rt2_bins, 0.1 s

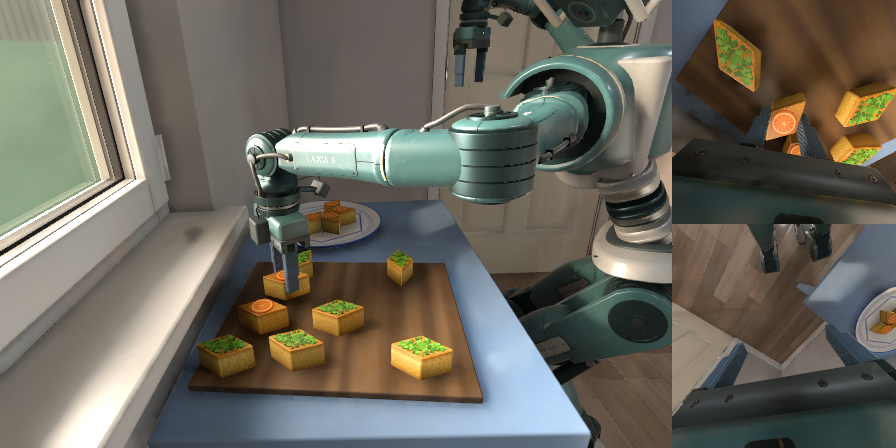R 337 -105 1068, 0 0 -100, 0 100 0, 110. L 331 579 818, 0 0 -100, -94 35 0, 37. Base. Camera -118 964 1163, 60 -69 -40, -77 -64 -5

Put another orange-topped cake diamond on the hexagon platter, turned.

0 128 128 128 128 128 128 0 130 125 138 128 128 125 173 128 128 128
